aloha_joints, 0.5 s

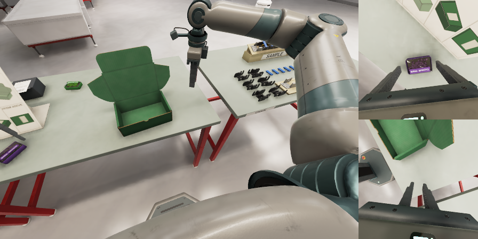R joints 99 45 -89 104 98 -95 0, 595 -246 176, 0 0 -100, 86 -52 -1, 30. L joints 84 71 -90 82 89 -84 64, 579 604 35, 0 0 -100, 80 -60 0, 120. Torso joints 653. Base. Camera 127 -22 551, 58 -20 -79, -32 -95 0
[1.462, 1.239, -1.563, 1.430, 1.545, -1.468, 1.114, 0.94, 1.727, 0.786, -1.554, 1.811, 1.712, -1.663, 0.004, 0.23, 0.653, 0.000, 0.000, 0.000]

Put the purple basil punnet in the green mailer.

[1.435, 1.234, -1.566, 1.424, 1.542, -1.439, 1.120, 0.83, 1.727, 0.786, -1.554, 1.812, 1.712, -1.663, 0.004, 0.23, 0.653, 0.000, 0.000, 0.000]
